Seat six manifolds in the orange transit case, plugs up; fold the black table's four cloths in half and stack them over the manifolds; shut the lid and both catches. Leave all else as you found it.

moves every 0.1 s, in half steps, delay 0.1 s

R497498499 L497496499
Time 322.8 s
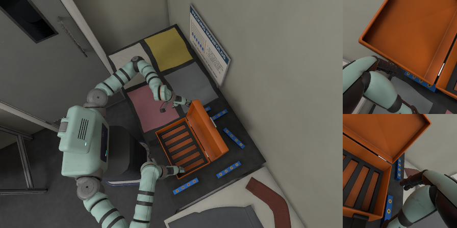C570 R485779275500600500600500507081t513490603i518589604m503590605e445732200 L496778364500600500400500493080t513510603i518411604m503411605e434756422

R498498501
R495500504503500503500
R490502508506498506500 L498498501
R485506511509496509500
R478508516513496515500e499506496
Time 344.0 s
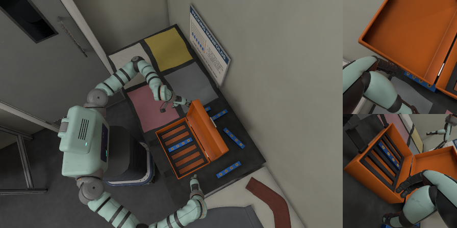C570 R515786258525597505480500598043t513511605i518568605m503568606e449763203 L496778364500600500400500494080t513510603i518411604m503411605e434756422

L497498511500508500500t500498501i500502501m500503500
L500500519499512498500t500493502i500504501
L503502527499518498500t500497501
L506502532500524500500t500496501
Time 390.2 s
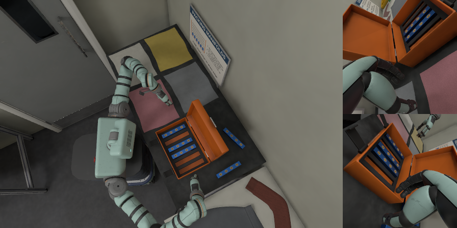C570 R515786258525597505480500598043t513511605i518568605m503568606e463785200 L473792378512598513427500568043t512489604i518433605m504433605e411781441

B509474525
B513463536
B517454545
B520448551
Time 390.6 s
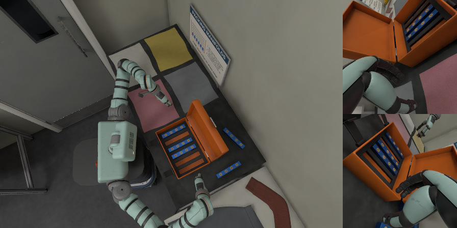C570 R523786259525597506473501596043t513511605i518568605m503568606e475785197 L471792376512598514422501563043t512489604i518433605m504433605e405781433

B522444555
B522443557
B522444556
B520448551
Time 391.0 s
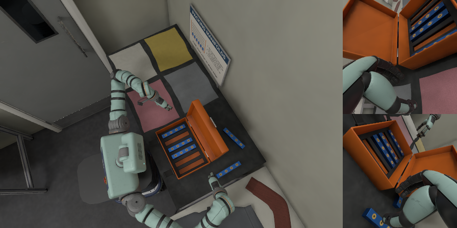C570 R540786262523597511457500590043t513511605i518568605m503568606e503785194 L471792369509598515413500549043t512489604i518433605m504433605e396781415

B517454544
B513464535
B509475524
B504487512
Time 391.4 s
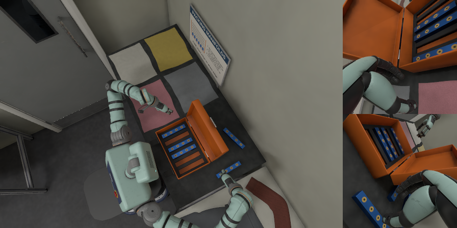C570 R555786266521597514445500584043t513511605i518568605m503568606e527785194 L471792362507598517407500537043t512489604i518433605m504433605e390781398

hold
hold
hold
hold
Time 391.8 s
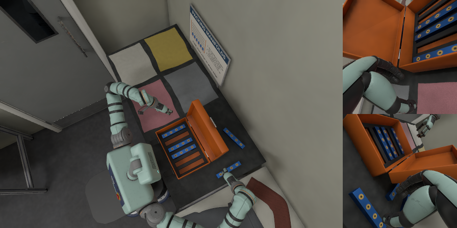C570 R556786268522597514443501582043t513511605i518568605m503568606e531784194 L470792362507598517406500535043t512489604i518433605m504433605e389782396

hold
R501502502
R500508506499502503500
R504518511497504505500
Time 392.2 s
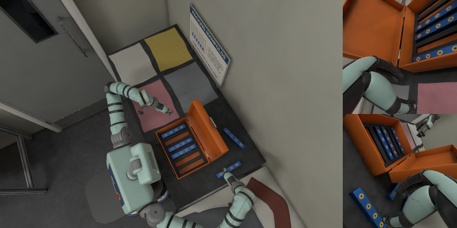C570 R557786268521597514443500582043t513511605i518568605m503568606e531785194 L471792362506598517406500535043t512489604i518433605m504433605e389781396

R510528518496504506500
R515538525496504508500
R515542527496506508500
R515544527494506508500
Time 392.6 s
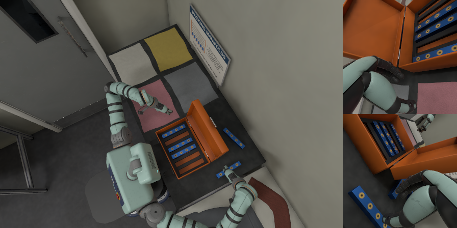C570 R559793272517598511446500584043t513511605i518568605m503568606e532788198 L471792362506598517406500535043t512489604i518433605m504433605e389781396

R515544525496506508500
R511542520497506505500
R507540515497504503500
R505536509
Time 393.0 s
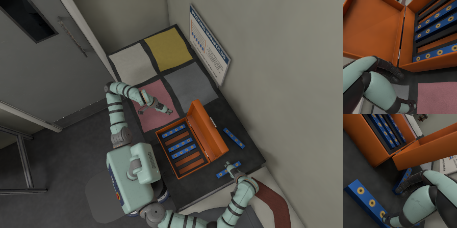C570 R562803277511599507450500587043t513511605i518568605m503568606e534792203 L471792362506598517406500535043t512489604i518433605m504433605e389781396

R501534504
R501532502
R501530502i500499500m500499500
R500526500
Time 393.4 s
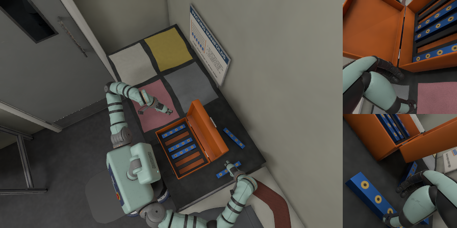C570 R563812279511599506450500587043t513511605i518568605m503568606e534797203 L471792362506598517406500535043t512489604i518433605m504433605e389781396

R499522498t500501500
R497518499i500499500
R497516499m500499500
R497514499i500499500
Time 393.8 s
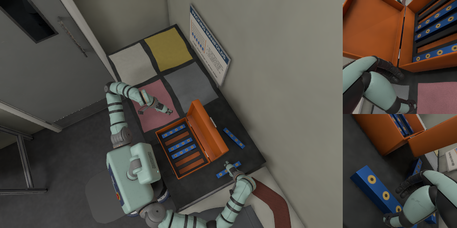C570 R564818279511599506450500587042t513512605i518567605m503567606e534801203 L471792362506598517406500535043t512489604i518433605m504433605e389781396

R497510499
R499506498
R499504498
hold
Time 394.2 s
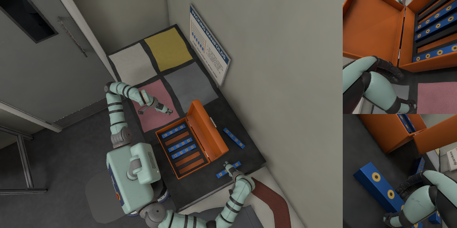C570 R564821279511599506450500587041t513512605i518566605m503566606e534802202 L471792362506598517406500535043t512489604i518433605m504433605e389781396

hold
Rt500503500i500497500m500497500
Rt500508500i500491500m500491500
Rt500512500i500488500m500487500
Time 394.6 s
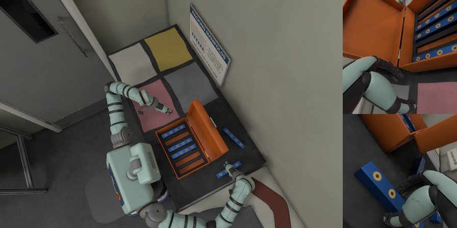C570 R564821279511599506450500587038t513513605i518564606m503564606e534803202 L471792362506598517406500535043t512489604i518433605m504433605e389781396

Rt500511500i500494500m500494500
Rt500504500i500496500m500497500
Rt500503499i500495499m500497499
Rt501514495i500488496m500492497
Rt502525490i499482493m501489495
Rt503528488i499481492m501489495
Ri499481493
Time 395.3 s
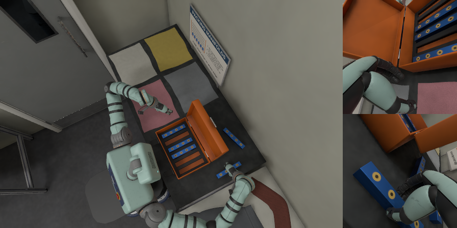C570 R564821279511599506450500587019t513523604i517554605m503555605e534803202 L471792362506598517406500535043t512489604i518433605m504433605e389781396

hold
hold
R497492499
R497490499
R497486499t502526490m500490496
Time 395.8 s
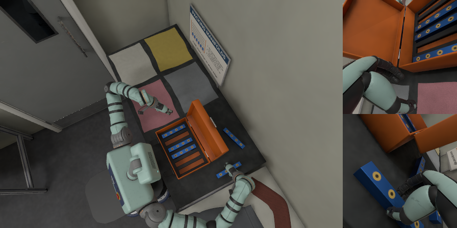C570 R564821279511599506450500587019t514523604i517555605m504555605e534803202 L471792362506598517406500535043t512489604i518433605m504433605e389781396

R497482497
R491476497t502525491i500482494m500490497
R484468495t502524491i500483494m500491497
R473464490500502500500t502523492i499484494
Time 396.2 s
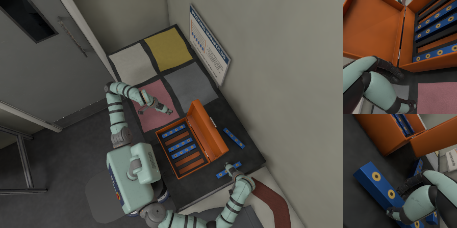C570 R563817279511599506450500587019t513523604i518554605m503555605e534801202 L471792362506598517406500535043t512489604i518433605m504433605e389781396

R463464485502504499500t501521493i499486495m500492497
R456462481t501520493
R451460479500502500500t501519494i500487496
R447462480500504500500m501493497
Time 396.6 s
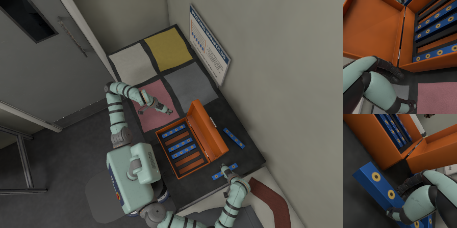C570 R554810275512599506452500588019t513522604i518554605m503555605e532797196 L471792362506598517406500535043t512489604i518433605m504433605e389781396

R444464483
R440468484500502500500
R437470483t502521493
R437470483
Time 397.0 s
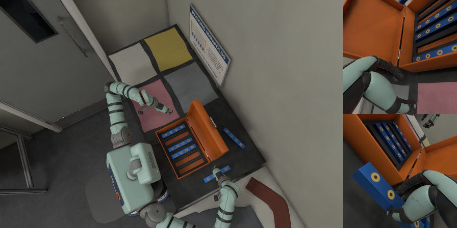C570 R542803272513599506454500589020t513522604i519554606m504555605e530793189 L471792362506598517406500535043t512489604i518433605m504433605e389781396

R435472484501500502500t502522492i498486495m500492497
R435472488
R438474491
R441478501498502501500
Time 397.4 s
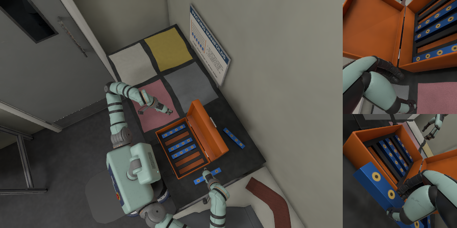C570 R528798269513599506455500589019t513522604i517554605m503555605e526788184 L471792362506598517406500535043t512489604i518433605m504433605e389781396

R445482512496502499500
R450488527496500499500
R454492539494500500500
R458498544491502499500
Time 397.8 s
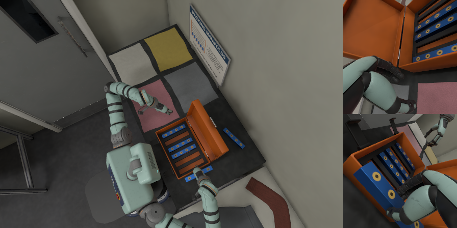C570 R517796273514599503456504590019t513522604i517554605m503555605e527784186 L471792362506598517406500535043t512489604i518433605m504433605e389781396

R463502546491502497500
R468506542490500495500
R473512539489500493500
R482518534487502494500
